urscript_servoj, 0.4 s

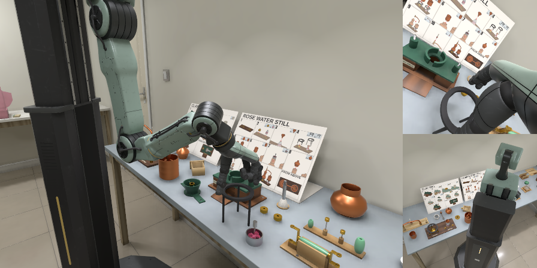R joints 31 1 119 35 -102 -55, 475 -99 130, 0 0 -100, 80 60 0, 115, tips 19 -13 147, 31 123 150, 8 125 150, -13 48 79. Torso joints 674. Base. Camera 428 -776 486, -9 96 -27, 100 9 -1
servoj([0.5478, 0.0194, 2.0736, 0.6056, -1.7751, -0.9614])
rq_move(0)
set_thumb([0.019, -0.013, 0.147])
set_index([0.031, 0.123, 0.150])
set_middle([0.008, 0.125, 0.150])
set_ring([-0.013, 0.048, 0.079])
set_torso([0.674])
set_base([0.000, 0.000, 0.0000])

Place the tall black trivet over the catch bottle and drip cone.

servoj([0.5453, 0.0018, 2.0318, 0.5986, -1.7254, -0.9939])
set_thumb([0.019, -0.013, 0.148])
set_index([0.031, 0.125, 0.150])
set_ring([-0.013, 0.049, 0.079])
set_base([0.000, 0.000, 0.0002])
